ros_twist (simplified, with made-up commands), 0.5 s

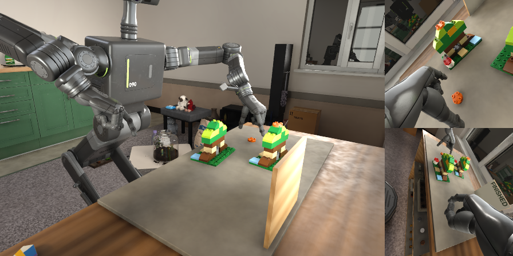R 342 -328 889, 1 0 -100, 57 82 0, 0, tips 33 78 94, 29 110 121, 5 41 64, -10 37 59, -22 38 55. L 502 215 800, 0 0 -100, -96 26 0, 70, tips 15 12 123, 15 -104 124, 6 -44 74, -10 -40 66, -21 -39 60. Base. Camera 880 -691 1117, -57 76 -31, 80 60 1

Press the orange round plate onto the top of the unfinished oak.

right_twist: {linear: {x: 0.000, y: 0.000, z: 0.000}, angular: {x: 0.00, y: 0.00, z: 0.00}}
right_gripper: {position: 0.000}
right_thumb: {thumb_x: 0.000, thumb_y: 0.000, thumb_z: 0.000}
right_index: {index_x: 0.000, index_y: 0.000, index_z: 0.000}
right_middle: {middle_x: 0.000, middle_y: 0.000, middle_z: 0.000}
right_ring: {ring_x: 0.000, ring_y: 0.000, ring_z: 0.000}
right_little: {little_x: 0.000, little_y: 0.000, little_z: 0.000}
left_twist: {linear: {x: 0.007, y: 0.007, z: -0.030}, angular: {x: 0.00, y: 0.00, z: -0.17}}
left_gripper: {position: 0.045}
left_thumb: {thumb_x: 0.000, thumb_y: -0.040, thumb_z: -0.010}
left_index: {index_x: 0.000, index_y: 0.031, index_z: 0.002}
left_middle: {middle_x: 0.000, middle_y: 0.000, middle_z: 0.000}
left_ring: {ring_x: 0.000, ring_y: 0.000, ring_z: 0.000}
left_little: {little_x: 0.000, little_y: 0.000, little_z: 0.000}
cmd_vel: {linear: {x: 0.000, y: 0.000}, angular: {z: 0.000}}
